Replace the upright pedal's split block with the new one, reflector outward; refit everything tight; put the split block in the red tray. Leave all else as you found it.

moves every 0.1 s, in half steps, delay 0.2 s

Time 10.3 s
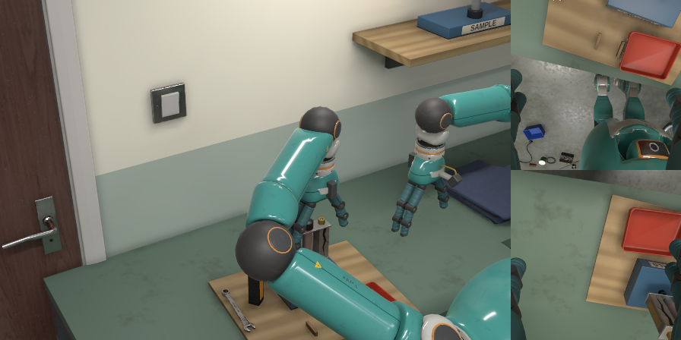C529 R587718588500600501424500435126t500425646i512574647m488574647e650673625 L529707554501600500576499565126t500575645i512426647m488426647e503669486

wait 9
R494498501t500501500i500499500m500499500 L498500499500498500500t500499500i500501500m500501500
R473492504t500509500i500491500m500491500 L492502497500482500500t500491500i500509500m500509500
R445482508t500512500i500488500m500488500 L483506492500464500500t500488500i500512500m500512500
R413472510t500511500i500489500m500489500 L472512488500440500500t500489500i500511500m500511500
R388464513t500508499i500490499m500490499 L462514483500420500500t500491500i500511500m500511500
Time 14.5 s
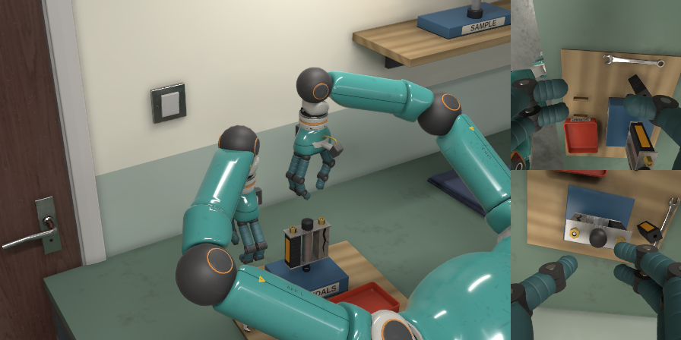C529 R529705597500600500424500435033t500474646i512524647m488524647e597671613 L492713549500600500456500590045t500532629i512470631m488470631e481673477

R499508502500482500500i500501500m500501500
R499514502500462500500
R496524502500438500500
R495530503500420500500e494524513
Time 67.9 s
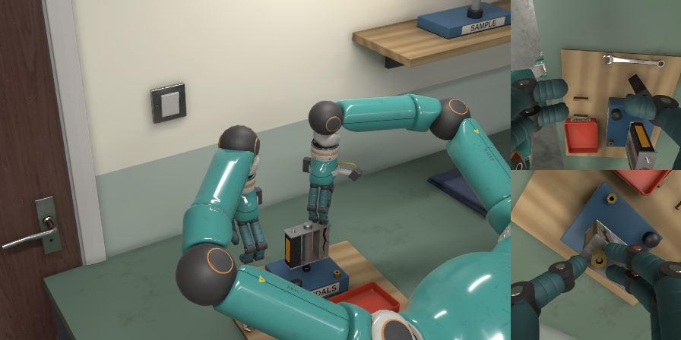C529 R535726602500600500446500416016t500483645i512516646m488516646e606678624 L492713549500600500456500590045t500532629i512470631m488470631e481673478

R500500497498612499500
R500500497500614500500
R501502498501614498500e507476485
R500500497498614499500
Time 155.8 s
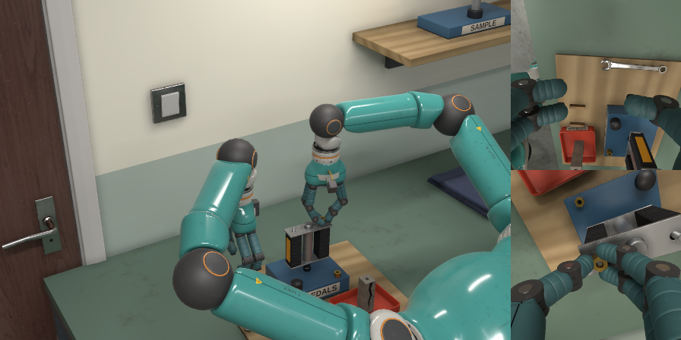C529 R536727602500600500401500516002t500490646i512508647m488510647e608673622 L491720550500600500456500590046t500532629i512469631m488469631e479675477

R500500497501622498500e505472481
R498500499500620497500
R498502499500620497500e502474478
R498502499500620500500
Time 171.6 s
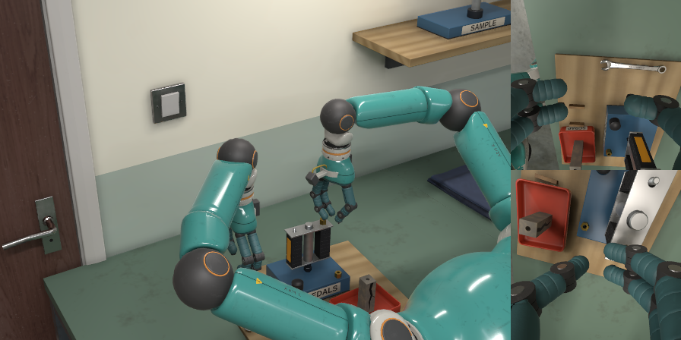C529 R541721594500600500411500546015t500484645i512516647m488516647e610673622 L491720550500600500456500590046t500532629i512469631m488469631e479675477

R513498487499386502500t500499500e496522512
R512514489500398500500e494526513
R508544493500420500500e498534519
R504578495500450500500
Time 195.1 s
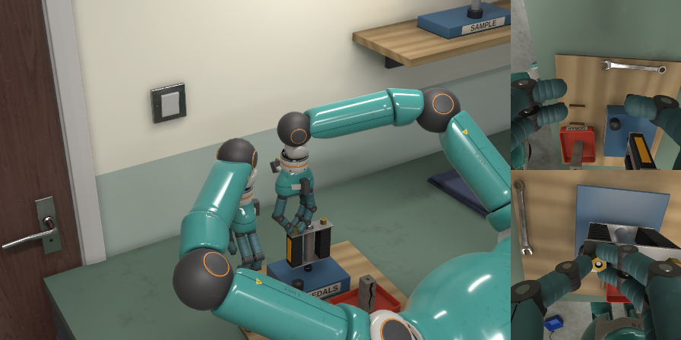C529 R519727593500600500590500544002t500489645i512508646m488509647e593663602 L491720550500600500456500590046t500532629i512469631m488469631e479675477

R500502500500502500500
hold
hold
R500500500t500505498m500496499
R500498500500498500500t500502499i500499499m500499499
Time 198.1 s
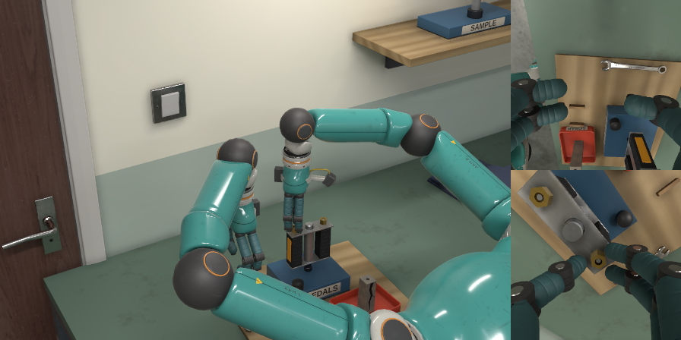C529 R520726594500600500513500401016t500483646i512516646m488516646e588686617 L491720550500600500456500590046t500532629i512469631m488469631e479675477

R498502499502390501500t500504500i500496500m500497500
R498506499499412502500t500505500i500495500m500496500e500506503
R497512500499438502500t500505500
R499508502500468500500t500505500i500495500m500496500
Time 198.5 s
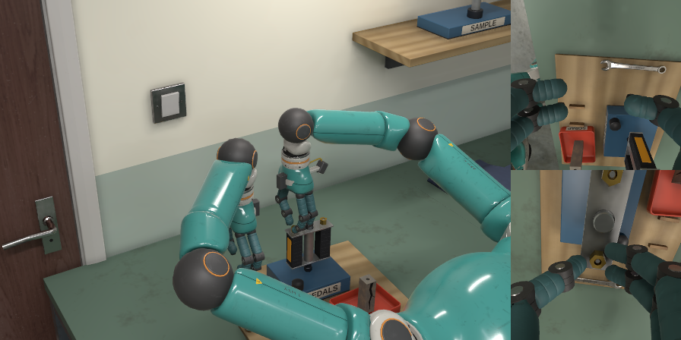C529 R519726594500600500578500437012t500485646i512514647m488514646e587688617 L491720550500600500456500590046t500532629i512469631m488469631e479675477

R500504500t500505500i500495500m500496500
Rt500500499i500495500m500496500
Ri500499500m500495500
Rm500494500
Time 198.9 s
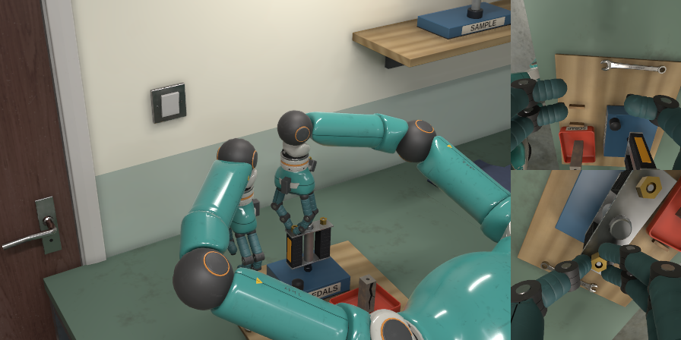C529 R519727594500600500586500449006t500487645i512509647m488510647e587689617 L491720550500600500456500590046t500532629i512469631m488469631e479675477

Rm500494500
Ri500498499m500498499
Rt500506498i500494498m500496497
Rt500511495i500491496m500492495
R499500502500502500500t500514494i500489496m500489495
R499500502500518500500t500511495i500492496m500491496
R502500501500542500500t500508497i500494497m500492497
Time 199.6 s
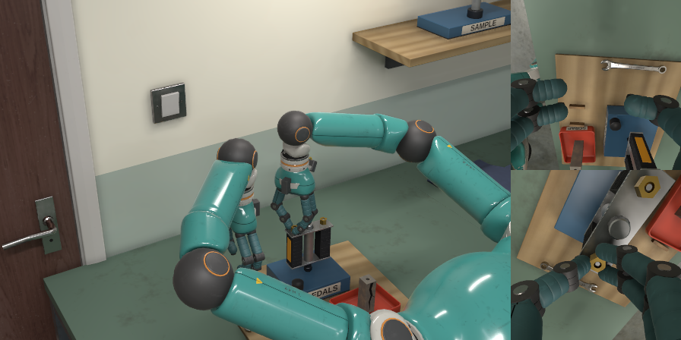C529 R519727594500600500586499448002t500488644i512507646m488509646e587689617 L491720550500600500456500590046t500532629i512469631m488469631e479675477

R502500501500574500500
R503500502501600498500i500494498e507484498
R503498502501612498500
R503498502501616498500
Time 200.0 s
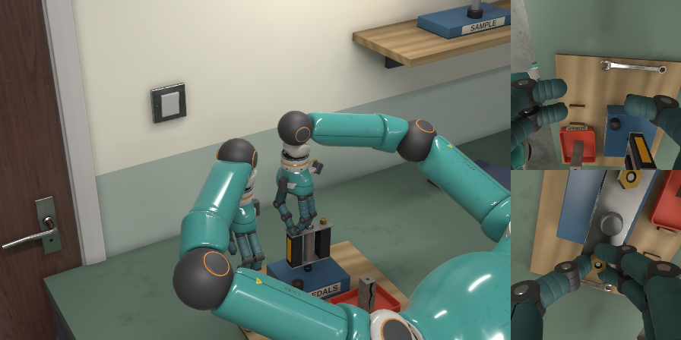C529 R519728594500600500559500419002t500489645i512507646m488509646e588688617 L491720550500600500456500590046t500532629i512469631m488469631e479675477

R504500501500618500500t500510496i500492497m500491496e511480499
R504500501500618500500t500511495i500491496m500489496
R504500501498618499500t500512495
R503500500500616497500i500490496m500488495e508480493
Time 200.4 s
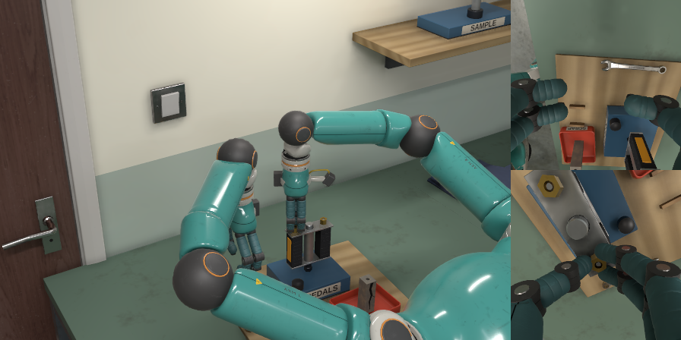C529 R520727594500600500478500402002t500489645i512507646m488509646e590684617 L491720550500600500456500590046t500532629i512469631m488469631e479675477

R504500498500616497500
R504500498501616498500
R504500498501616498500e507478491
R502500497500616497500
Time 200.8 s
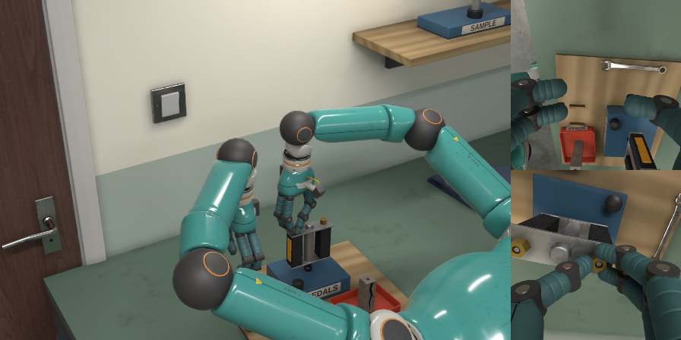C529 R520727594500600500412500453002t500489645i512507646m488509646e591680616 L491720550500600500456500590046t500532629i512469631m488469631e479675477

R502500497498618499500e504476488
R502500497498616499500
R501502496500618497500e502476484
R500502497500616497500
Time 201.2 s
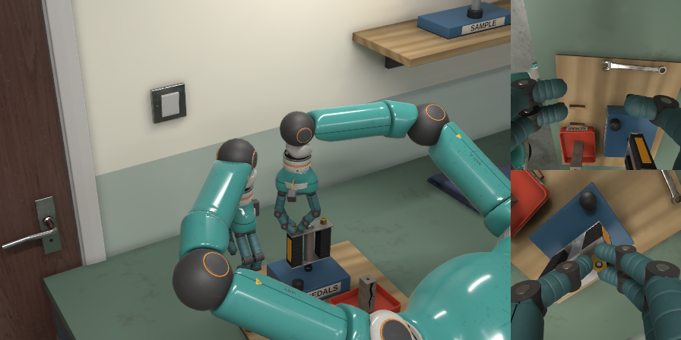C529 R520727594500600500406500535002t500489645i512507647m488509646e592675613 L491720550500600500456500590046t500532629i512469631m488469631e479675477

R500502497501616498500
R500502497501612498500e504478483
R500502497498592499500
R500502497498568499500
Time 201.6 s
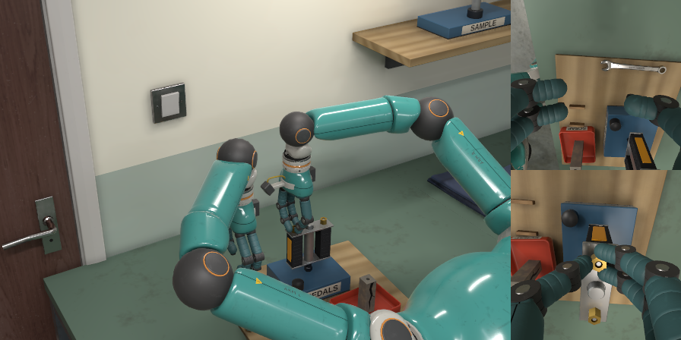C529 R520727593500600500465500594001t500489645i512507646m488509646e592671610 L491720550500600500456500590046t500532629i512469631m488469631e479675477

R501502498498536499500
R501502498500512500500
R501502498500502500500
hold
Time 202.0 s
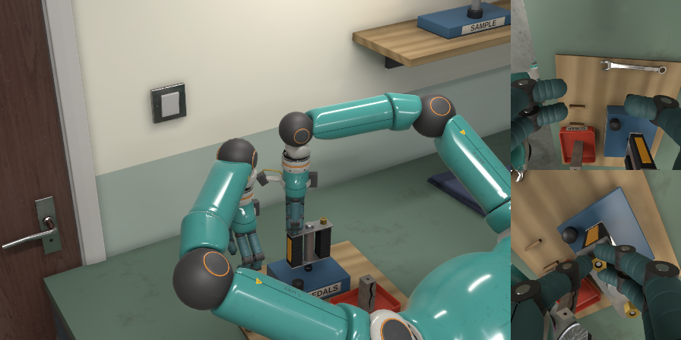C529 R519727593500600500506500600001t500489645i512506646m488508646e593669609 L491720550500600500456500590046t500532629i512469631m488469631e479675477

hold
R501502498498510499500
R501502498498524499500e500490490
R498502499500544500500
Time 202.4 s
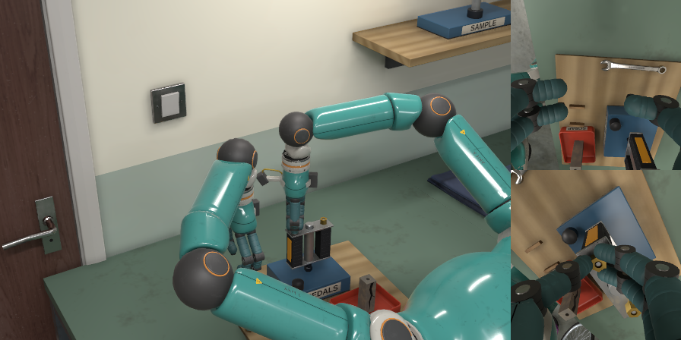C529 R519727593500600500509500600001t500489645i512506646m488508646e593669608 L491720550500600500456500590046t500532629i512469631m488469631e479675477

R498500499501558498500e497502500
R498500499500554500500
R500502500498540499500
R500502500500522500500t500511495i500492497m500491497
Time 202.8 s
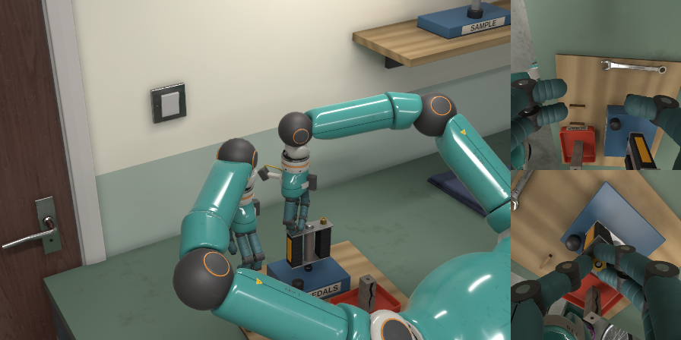C529 R519727593500600500547500588001t500489645i512506646m488508646e592668608 L491720550500600500456500590046t500532629i512469631m488469631e479675477

Rt500512494i500491496m500490496
Rt500513494
hold
R500502497500502500500
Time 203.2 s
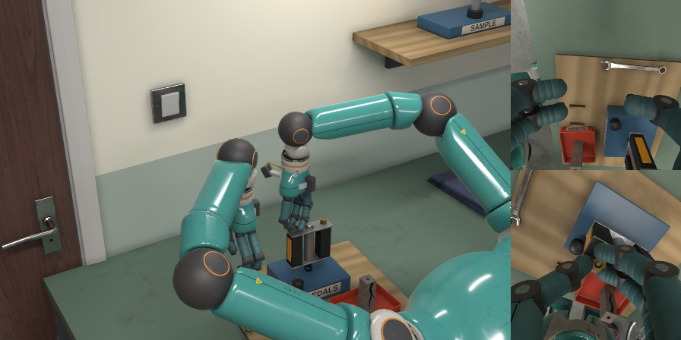C529 R519727593500600500552500585001t500489645i512506646m488508646e593668607 L491720550500600500456500590046t500532629i512469631m488469631e479675477

R500502500500512500500
R500502500498524499500
R500502500498542499500
R500502500500558500500
R500502500500554500500
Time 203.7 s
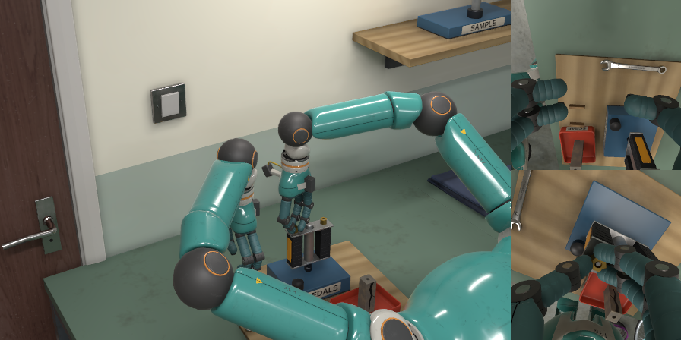C529 R519727594500600500567500574001t500489645i512506646m488508646e592667607 L491720550500600500456500590046t500532629i512469631m488469631e479675477

R500502500500540500500
R498502499500522500500e499492489
hold
hold
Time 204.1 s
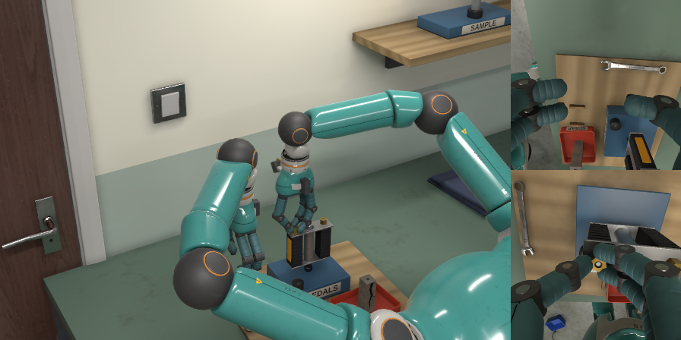C529 R519727594500600500586500552001t500489645i512506646m488509646e593666605 L491720550500600500456500590046t500532629i512469631m488469631e479675477

R500502500
Rt500510495i500493497m500492497
R500500500t500503499i500498499m500497499
R500498500500496500500t500499500i500501500m500501500
R500494500500482500500t500498500i500502500m500502500
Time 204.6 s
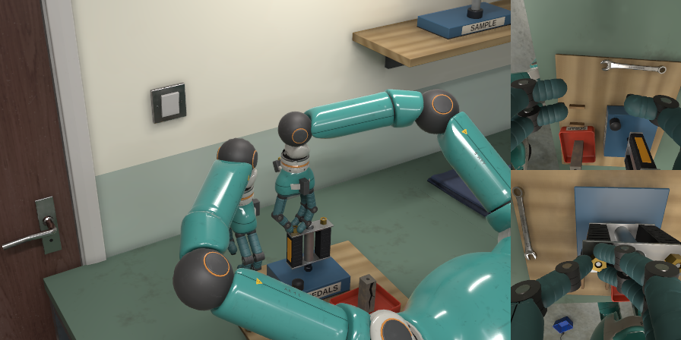C529 R519727594500600500586500551002t500489645i512506646m488509646e593665605 L491720550500600500456500590046t500532629i512469631m488469631e479675477

R501492498500462500500t500497500i500503500m500503500
R503490500500428500500t500496500i500504500m500504500
R503494500500398500500t500495500i500508500m500506500e499518517
R503498500499384502500t500498500m500505500
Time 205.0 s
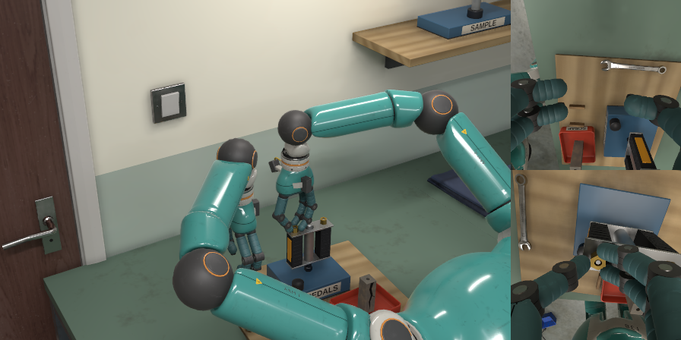C529 R519726594500600500560500580010t500485645i512511647m488513647e593667606 L491720550500600500456500590046t500532629i512469631m488469631e479675477

R503500500499382502500t500499500i500505500m500503500e499518517
R503500500499380502500
R501500498500380503500
R502502501502380501500e496522515
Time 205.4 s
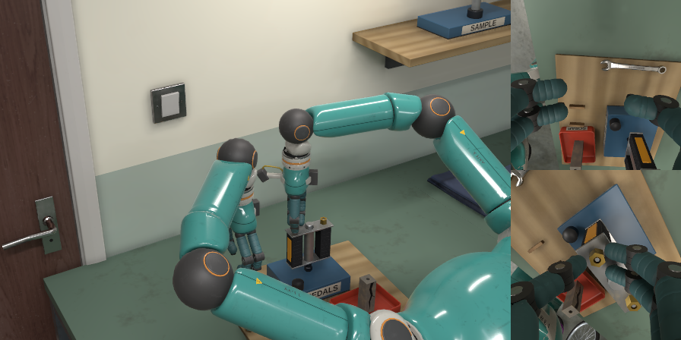C529 R520726593500600500488500599017t500483645i512516647m488516647e592671610 L491720550500600500456500590046t500532629i512469631m488469631e479675477

R503500502502380501500
R502500501500380500500
R502500501500380500500e494520511
R500500503499382502500
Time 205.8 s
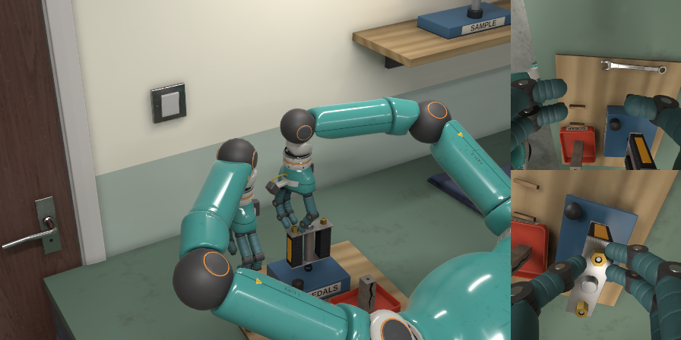C529 R520726594500600500410500544017t500483645i512517647m488516647e591677614 L491720550500600500456500590046t500532629i512469631m488469631e479675477

R500500503499382502500e495518509
R500502503500380500500
R499500502502378501500
R497500500500380503500e492520507
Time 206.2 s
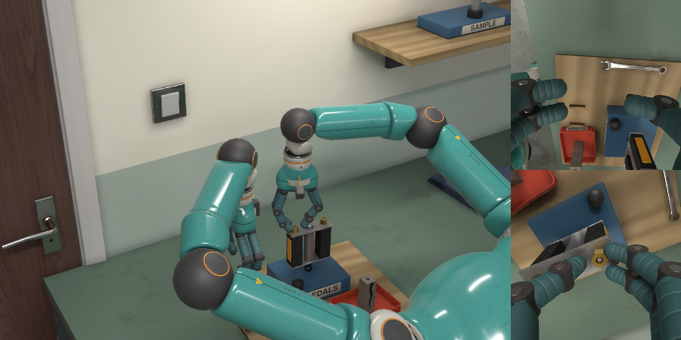C529 R520726594500600500405500470017t500483645i512517647m488516647e590681616 L491720550500600500456500590046t500532629i512469631m488469631e479675477

R497500500499380502500
R499500502500380500500e493514502
R499502502502386501500t500504500i500496500m500496500
R499506502502408501500t500505500i500495500m500495500
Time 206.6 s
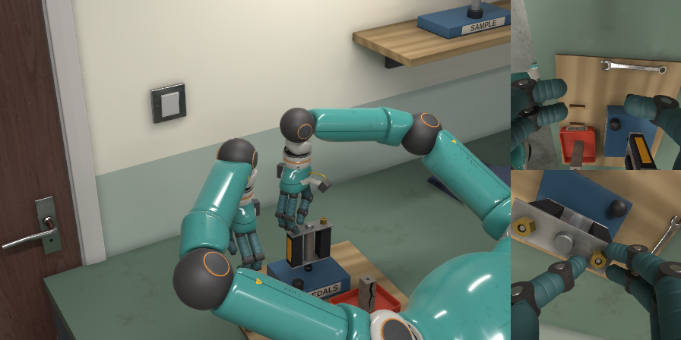C529 R520726594500600500462500407017t500483645i512517647m488516647e589685617 L491720550500600500456500590046t500532629i512469631m488469631e479675477

R499512502500434500500i500495500m500495500
R499510502500464500500t500505500i500495500m500495500e499504502
R499504502500488500500t500505500i500495500m500500499
Ri500495500m500501500
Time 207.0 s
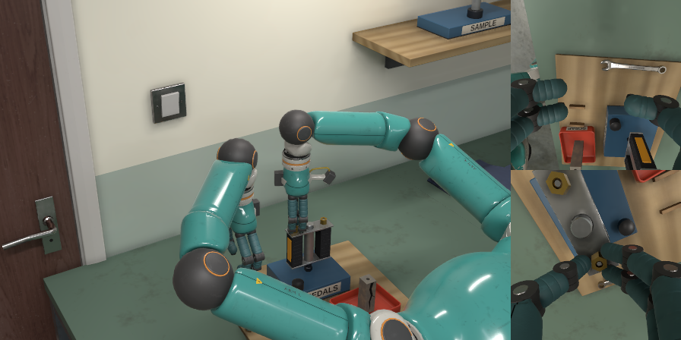C529 R520727595500600500512500401007t500488645i512512647m488512647e588688618 L491720550500600500456500590046t500532629i512469631m488469631e479675477

Rt500501500i500499500m500498500
Rt500505498i500496498m500493498
Rt500510495i500492496m500489496
Rt500514493i500489495m500487495
R500502500500504500500
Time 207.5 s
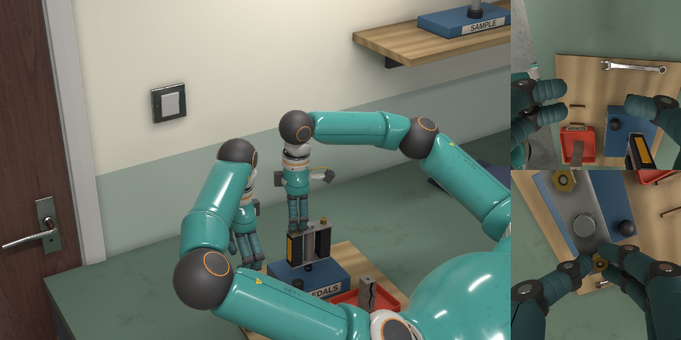C529 R520727595500600500513500401003t500490645i512509646m488511647e588687618 L491720550500600500456500590046t500532629i512469631m488469631e479675477

R500500500500516500500
R503500500500536500500
R503500500500564500500t500511495i500492497m500490496
R503500500498582499500t500509496i500494498m500492497
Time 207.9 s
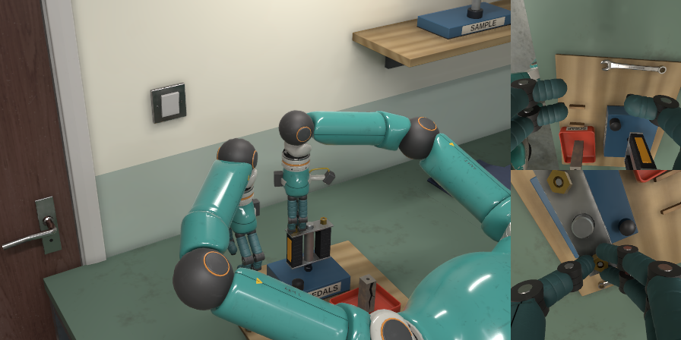C529 R520727595500600500494500400002t500491645i512508646m488511646e588687618 L491720550500600500456500590046t500532629i512469631m488469631e479675477

R503500500498576499500i500495498e505484497
R501500498501558498500i500494498m500491497
R501500498501532498500t500511495i500493497m500489496
R500500500500512500500t500512494m500488495
